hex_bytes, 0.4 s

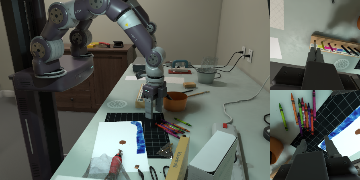R 72 377 783, 0 100 6, -63 5 -77, 58. L 84 308 1209, 0 100 0, -13 0 -99, 7. Base. Camera 442, 0 34 94, 100 1 0

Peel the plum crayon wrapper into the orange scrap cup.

8848067FA7718639C05A5800800800800800800F4F800800800
